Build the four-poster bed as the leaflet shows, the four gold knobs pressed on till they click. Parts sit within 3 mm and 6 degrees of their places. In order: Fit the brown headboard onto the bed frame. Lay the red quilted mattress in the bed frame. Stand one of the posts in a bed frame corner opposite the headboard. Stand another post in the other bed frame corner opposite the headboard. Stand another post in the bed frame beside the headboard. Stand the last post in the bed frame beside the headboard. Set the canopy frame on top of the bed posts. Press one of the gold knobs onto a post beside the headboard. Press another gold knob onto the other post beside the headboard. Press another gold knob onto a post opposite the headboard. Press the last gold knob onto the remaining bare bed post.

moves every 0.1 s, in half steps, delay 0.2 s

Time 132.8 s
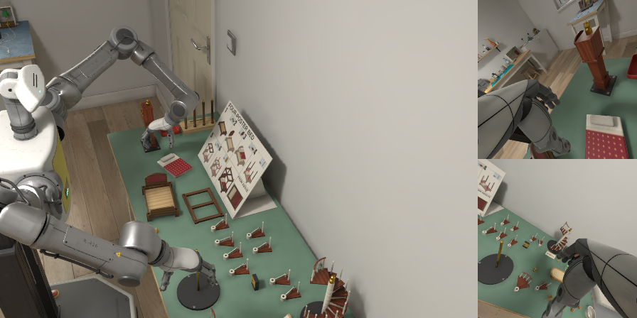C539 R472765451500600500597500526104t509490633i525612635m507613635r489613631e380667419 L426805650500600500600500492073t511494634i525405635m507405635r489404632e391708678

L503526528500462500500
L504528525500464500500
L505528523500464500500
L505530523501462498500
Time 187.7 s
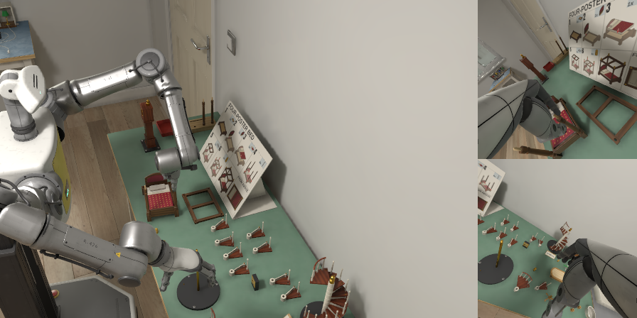C539 R472765450500600500597500526104t509490633i525612635m507613635r489613631e380667419 L447801584500600500518500402011t515469634i516430635m507453579r489456570e430700621

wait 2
L497476501
L499452504
L499428510
L497418522
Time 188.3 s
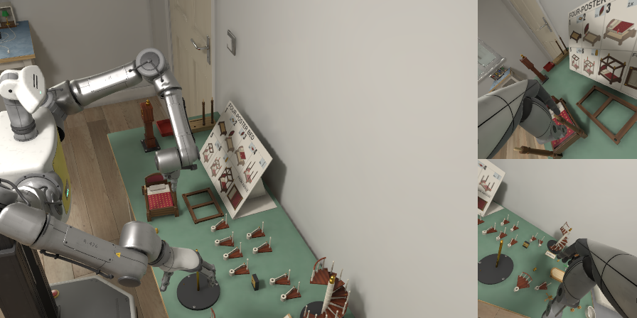C539 R472765450500600500597500526104t509490633i525612635m507613635r489613631e380667419 L448798584500600500518500402012t515470634i516429635m507453580r489457571e429697622

L500426549
L506440576e457458559
L509460598
L509472611
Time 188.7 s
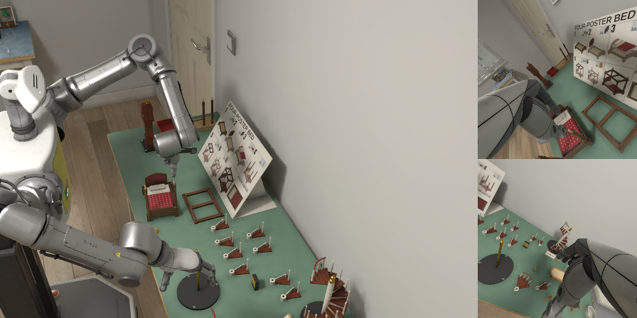C539 R472765450500600500597500526104t509490633i525612635m507613635r489613631e380667419 L448783591501600500518500402012t515470634i516429635m507453580r489457571e421687632

L509486615
L509492615
L508498615e453502564
L509500617e452504560
